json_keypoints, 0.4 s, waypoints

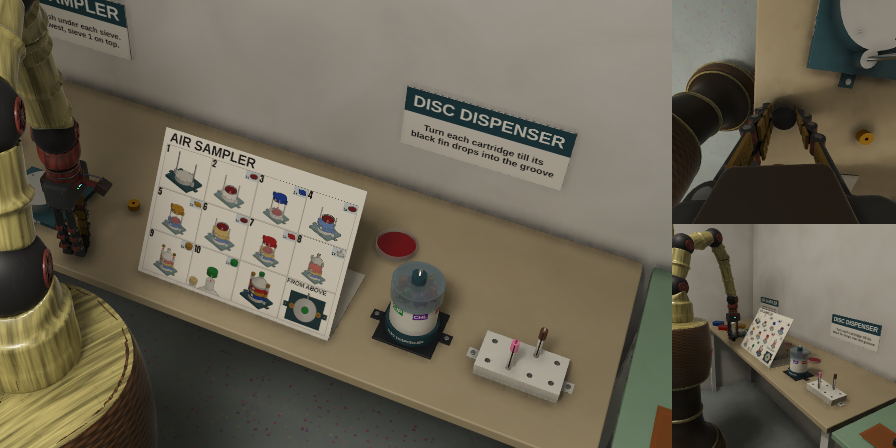R 311 354 815, 1 1 -100, 85 53 1, 38. Base. Camera -261 -888 2105, 53 49 -69, 71 -70 5
{"arm": {"points": [309.6, 353.1, 935.4, 286.1, 338.8, 815.1, 335.6, 369.6, 815.8]}, "base": [0.0, 0.0, 0.000]}

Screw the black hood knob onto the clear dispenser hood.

{"arm": {"points": [310.0, 353.0, 956.4, 290.6, 341.1, 836.1, 331.4, 366.6, 836.6]}, "base": [-0.1, 0.2, 0.000]}
